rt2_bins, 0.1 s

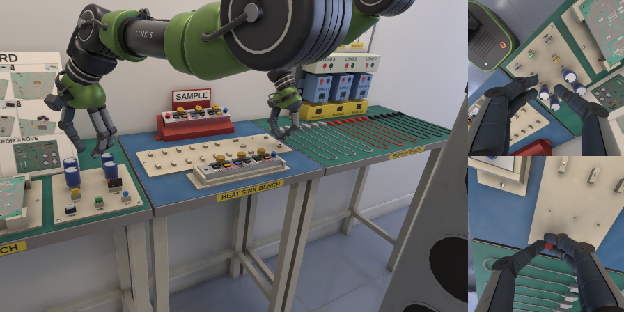R 508 -160 45, 0 0 -100, 94 35 0, 1, tips 0 -10 144, 12 5 145, -12 12 146. L 446 392 113, 0 0 -100, 71 70 0, 24, tips 0 21 145, 12 -20 146, -12 -20 146. Base. Camera -190 427 392, 77 -46 -43, -48 -87 7

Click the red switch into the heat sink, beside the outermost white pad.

0 126 136 131 128 128 145 255 128 128 128 128 128 128 128 128 128 128 128 128 128 128 128 206 128 128 128 128 128 128 128 128 128 128 128 128
